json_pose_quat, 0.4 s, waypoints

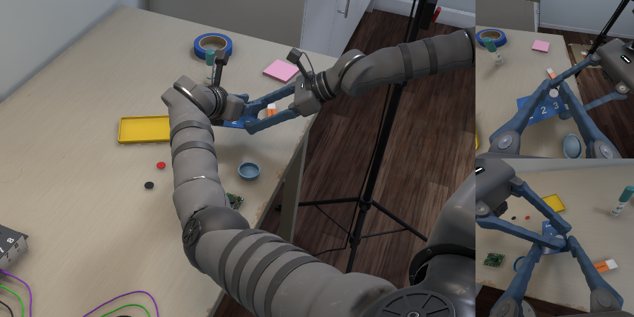R 631 -225 83, 67 47 -57, 58 -82 1, 58. L 649 -227 108, 10 -83 -55, -99 -13 3, 19. Camera 34 497 865, 48 -53 -70, -73 -68 2
{"right": {"position": [0.631, -0.225, 0.083], "rotation": [0.134, -0.845, -0.271, -0.442], "gripper": 0.058}, "left": {"position": [0.649, -0.227, 0.108], "rotation": [0.322, 0.667, -0.574, 0.350], "gripper": 0.019}}

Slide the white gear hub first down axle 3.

{"right": {"rotation": [0.136, -0.848, -0.267, -0.438], "gripper": 0.051}, "left": {"position": [0.649, -0.227, 0.106], "rotation": [0.319, 0.668, -0.575, 0.348], "gripper": 0.018}}
